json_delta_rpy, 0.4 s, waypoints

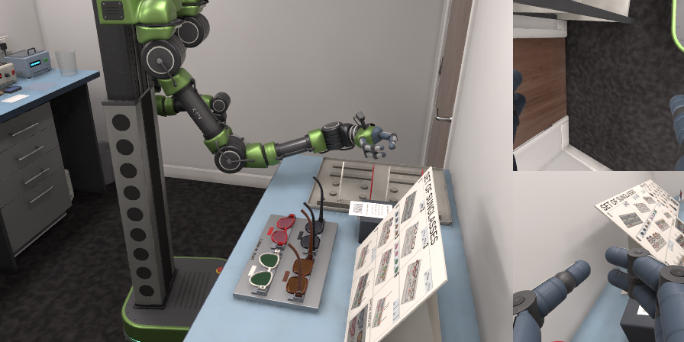R 732 -381 1113, 28 -96 8, -90 -29 -33, 14, tips 0 -16 146, 12 15 147, -12 15 147. L 234 193 821, 51 -16 -84, -82 20 -53, 126, tips 0 75 145, 12 -74 147, -12 -74 147. Base. Camera 461 -1624 1652, -7 89 -44, 100 7 -2

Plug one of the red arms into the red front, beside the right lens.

{"right": {"position": {"x": 9.3, "y": 83.9, "z": -92.7}, "rotation": {"roll": 6.3, "pitch": 16.2, "yaw": -18.8}, "index": {"index_x": 0.0, "index_y": 0.1, "index_z": 0.0}, "middle": {"middle_x": 0.0, "middle_y": 0.3, "middle_z": -0.1}}, "left": {"position": {"x": -0.1, "y": -0.1, "z": 0.0}, "rotation": {"roll": 0.1, "pitch": -0.1, "yaw": 0.0}}, "base": {"forward": -0.3, "left": -0.1, "turn_left": -0.1}}
